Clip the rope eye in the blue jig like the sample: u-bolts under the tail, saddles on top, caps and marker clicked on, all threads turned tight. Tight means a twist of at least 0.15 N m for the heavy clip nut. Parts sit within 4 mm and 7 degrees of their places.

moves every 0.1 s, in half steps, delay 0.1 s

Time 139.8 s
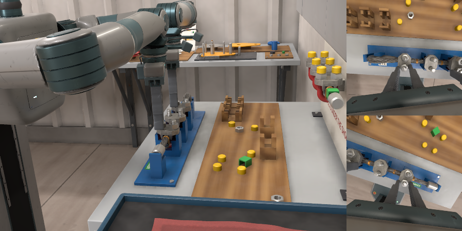C519 R486592495500600500521500402032e454531417 L496592542500600500521500402031e505531626

R501498496500406500500 L500498497500406500500
R498500499500458500468 L498498499500458500468
R497498500498530499500 L497498500500530500500
R496498505498588499500 L496500505500588500500e500510503
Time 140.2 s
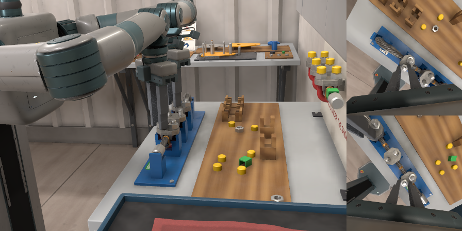C519 R486592495500600500553500415023e454533417 L496592542500600500553500415023e505530626

R496498505500624500500 L496500505500624500500
R498498506500638500500e500482503 L498500506500638500500
R498498506500640500500 L499500507500640500500
R499498507498642499500 L499498507500640500500e499514507
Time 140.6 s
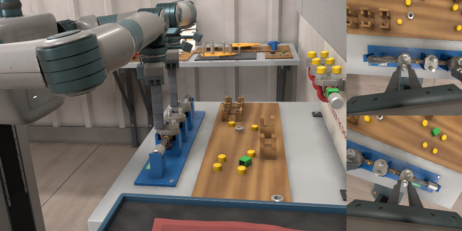C519 R486592496500600500480500402023e454530418 L496592543500600500480500402023e505532626

R501498506498642499500 L501498506500640500500
R502498504498634499500 L502500504500634500500
R500498503500594500500 L502498504500596500500
R499498502500550500500
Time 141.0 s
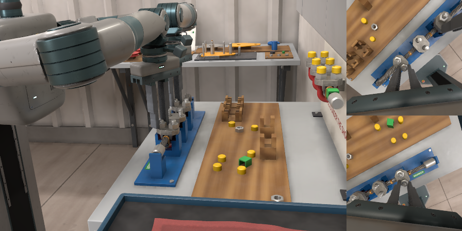C519 R486592497500600500417500444023e455528418 L496592544500600500417500444023e505534627

Re502494504
hold
hold
hold
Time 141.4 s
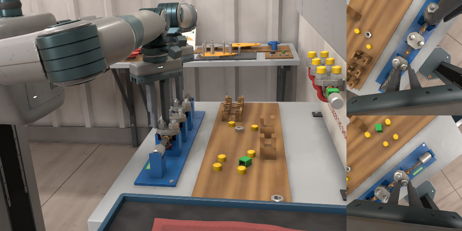C519 R487592497500600500413500450023e455527418 L496592544500600500414500450023e505535627

R496498499499454502510 L496498499500454500510
R495498496499406502509 L494498498500406500509
R494498495500370500500e500518497 L494498495500372500500e501486496
R494498492500362500500e499516494 L495500493500362500500e498482496
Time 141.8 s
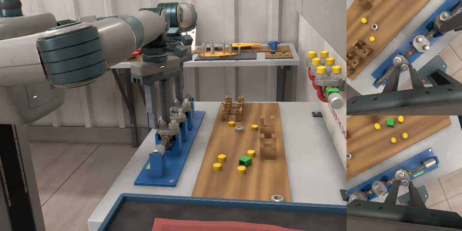C519 R486592497500600500442500419032e455528418 L496592543500600500442500419032e505534627

R495498493500360500500e498516493 L495498493500360500500
R498498493500360500500e501520498 L495498493500358500500
R499500494500360500500 L498498493498360499500
R501498493500366500500 L501498493498368499500
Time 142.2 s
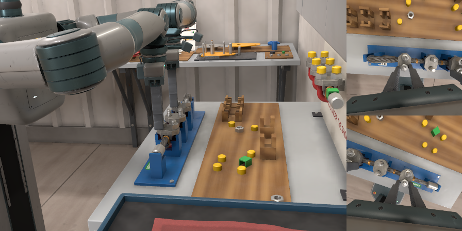C519 R486592496500600500521500402032e454531417 L496592542500600500521500402032e505530626

R499498494500406500500 L501498496500406500500
R500498497498458499468 L498498499500458500468
R496498502498530499500e500494500 L496498502500530500500
R496498505498588499500 L496498505500588500500
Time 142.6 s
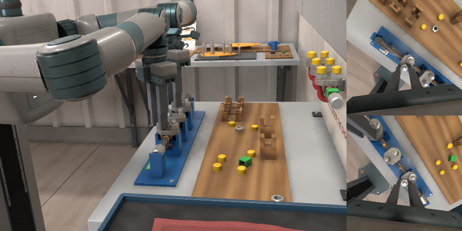C519 R486592495500600500553500415026e454533417 L496592542500600500553500415026e505529626

R496498507500624500500 L496498507500624500500
R498498506500638500500e502484504 L496498507500636500500e499516507
R499498507498640499500 L499498507500640500500e500514510
R501498506498642499500 L499498507500640500500
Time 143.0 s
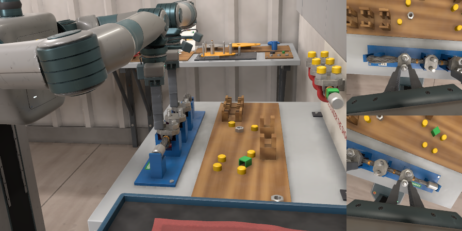C519 R486592496500600500480500402026e455530418 L496593543500600500480500402026e505532626

R501498506498642499500 L501498506500642500500
R502498504500634500500e502484507 L502498504500634500500
R502498501500594500500 L500498503500594500500
R500498500500542500510 L499498502500542500510
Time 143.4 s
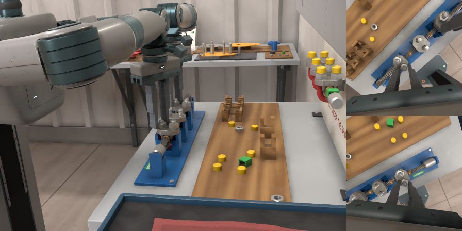C519 R486592497500600500417500444026e455527419 L496593544500600500418500443026e505535627

R497498497498470499505 L496498499500470500506
R495498496500412500500 L494498498500412500500e500490497
R493500496500376500500 L494498495500376500500
R494500495500362500500 L495500493500364500500
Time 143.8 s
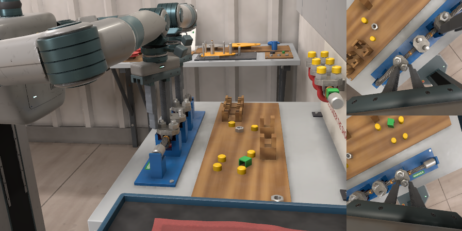C519 R486592497500600500442500419031e455529418 L496593543500600500442500418032e505533627

R495498493500360500500e498516496 L495498493500360500500e501484496
R498498493500360500500e498514496 L498498493500360500500e501484496
R499498492500360500500 L499498494498360499500
R499498494500366500500 L499498494498366499500
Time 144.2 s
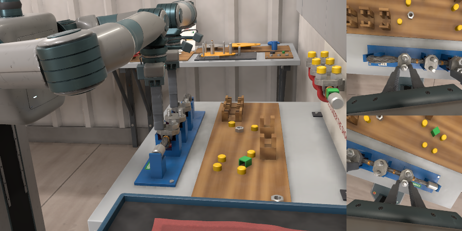C519 R486592495500600500521500402031e454531417 L496593542500600500521500402032e505531626

R501498496500406500500 L500498497500406500500
R498500499500458500468 L498498499500458500468
R497498500500530500500 L499498502500530500500e500504503
R496498505498588499500 L496498505500588500500
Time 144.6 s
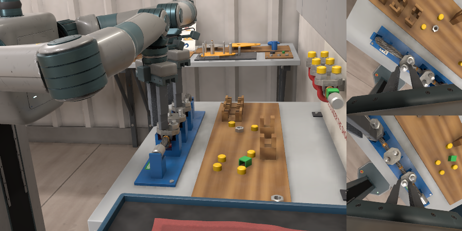C519 R486592495500600500553500415023e454533417 L496593542500600500553500415023e505530625

R495498506498624499500e502482504 L495498506500624500500e499512507
R496498507498638499500e501480506 L496498507500638500500e501512508
R499498507500640500500e502480507 L499498507500640500500
R499498507500642500500 L499498507500640500500
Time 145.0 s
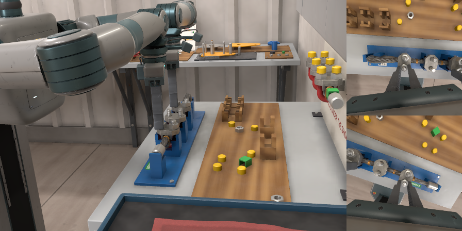C519 R486592496500600500480500402023e455530418 L496593543500600500479500402023e505532627

R501498506500642500500 L501498506500640500500
R502498504498634499500 L502498504500634500500
R500498503498594499500 L500498503500596500500
R499498502500544500510 L499498502500546500510
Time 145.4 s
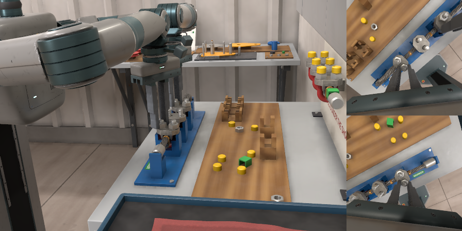C519 R486592497500600500417500444023e455528419 L496593544500600500417500443023e505535627

R497498500500488500509 L497498500500488500509
R496498499500448500500e500504500 L496498499500446500500e501494496
R495498496500422500500 L495498496500422500500
R495498496500414500500 L495498496500414500500
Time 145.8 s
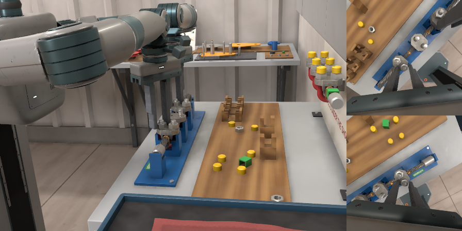C519 R486592497500600500430500429032e455528418 L496593544500600500430500429032e505534627

R495498496500412500500 L495500496500412500500
R495500496500412500500 L495498496500412500500e500486497
R495500496500412500500 L495498496500412500500
R497500495500418500500 L497498497500418500500
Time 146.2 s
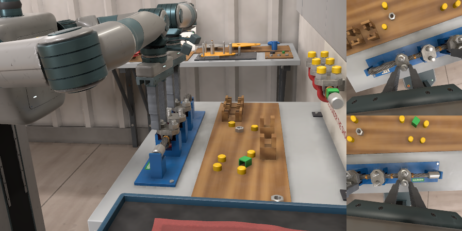C519 R486593496499600500475500403032e455530418 L496593543500600500475500403032e505532627

R498498496500442500500e500504500 L497498497500442500500
R498498499500474500468 L498498499500474500468
R499498502498518499500 L499498502500520500500
R497498503498556499500 L499498502500556500500
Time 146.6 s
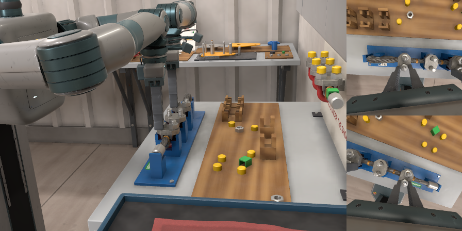C519 R486593496499600500496500400023e455531418 L496593543500600500496500400023e505532626

R499498504498578499500 L499498504500578500500
R499498504500586500500 L499498504500586500500
R500498503500588500500 L499498504500588500500e500510503
R502498504500588500500 L500498503498588499500
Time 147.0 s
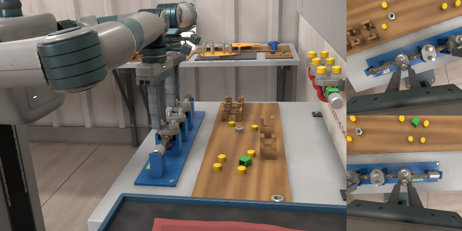C519 R486593497500600500450499413023e455529418 L496593543500600500451500413023e505534627

R502498504500588500500e500486503 L500498503498588499500
R500498503498584499500 L500498503498584499500
R502498501498560499500 L500498503498560499500
hold
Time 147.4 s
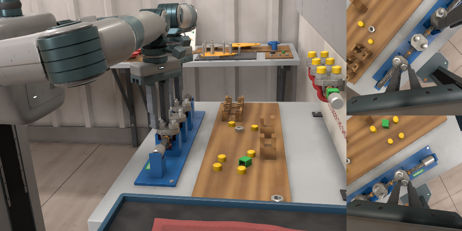C519 R486593497500600500416500446023e455527419 L496593544500600500416500445023e505535627

L497498500500512500500
hold
hold
L497498500
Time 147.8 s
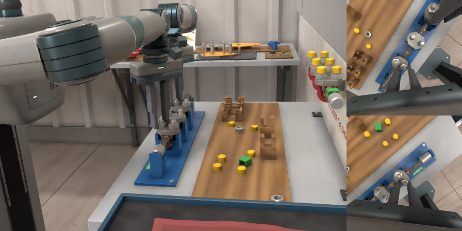C519 R486593497500600500414499450023e455527419 L496593544500600500414500449023e505535627

R498498499500484500510 L498498499500480500510
R497498497500456500509 L497498497500444500509e500488497
R494498498500430500500 L498498496500408500500
R494498498500416500500 L497498495500390500500
R494498498500414500500 L498498496500384500500
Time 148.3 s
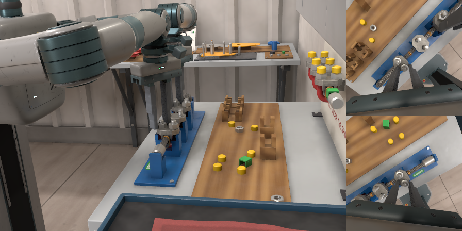C519 R486593497500600500430500429032e455528418 L496593543500600500437500423032e505533627

R495498496500412500500 L501498496500384500500
R495498496500412500500e500512497 L501498496500404500500
R497498495500412500500 L500498497500442500500
R498498496500428500500
